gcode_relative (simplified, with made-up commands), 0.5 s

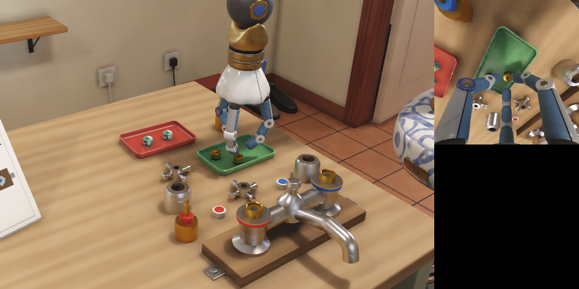R 496 -134 45, 1 0 -100, -18 98 0, 25, tips 0 -20 146, 18 10 146, -18 10 146. Camera 970 633 556, -42 -76 -50, -88 47 4

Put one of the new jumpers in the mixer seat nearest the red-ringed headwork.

G91 G1 X0.5 Y1.2 Z-0.1 A0.0 B0.0 C0.0 S25.5
